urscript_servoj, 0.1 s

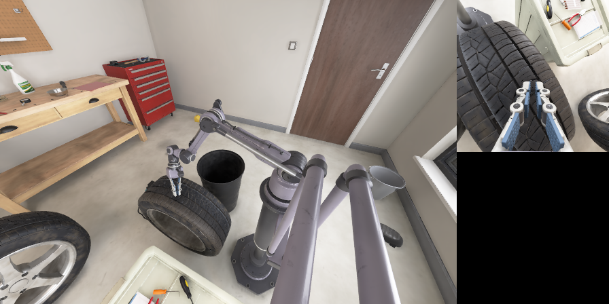R joints 2 73 146 25 104 27, 508 76 686, -22 42 -88, 48 83 28, 9. Camera 36 403 1396, 33 -69 -64, -90 -43 0
servoj([0.0418, 1.2708, 2.5397, 0.4357, 1.8117, 0.4708])
rq_move(234)

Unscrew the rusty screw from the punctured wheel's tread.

servoj([0.0429, 1.2835, 2.5475, 0.4293, 1.8049, 0.4762])
rq_move(255)
